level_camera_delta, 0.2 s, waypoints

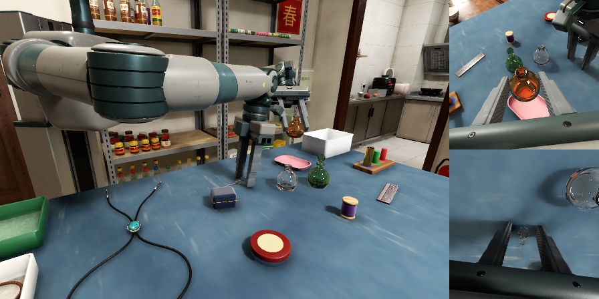R 56 284 575, -13 99 -7, 45 0 -89, 46. L 222 167 699, 0 60 -80, -100 0 0, 53. Camera 299, 0 33 94, 100 0 0

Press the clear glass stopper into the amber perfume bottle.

R500500500500500500500 L500500500500500500486
